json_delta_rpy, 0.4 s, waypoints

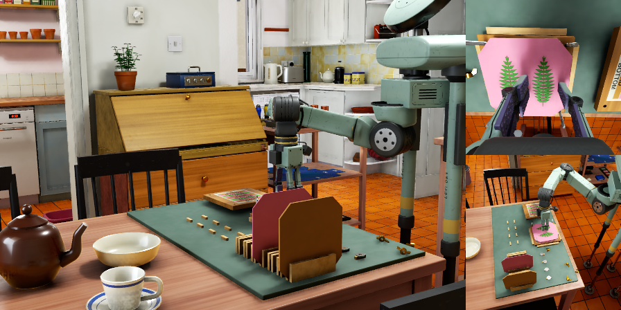R 585 119 823, 0 0 -100, 40 -92 0, 51. Base. Camera 946 1600 1199, -14 -98 -16, -99 15 -2

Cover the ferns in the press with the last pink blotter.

{"arm": {"position": {"x": 5.9, "y": 21.2, "z": 40.0}, "rotation": {"roll": 0.0, "pitch": -0.1, "yaw": 0.0}}, "base": {"forward": 0.1, "left": 0.0, "turn_left": 0.0}}
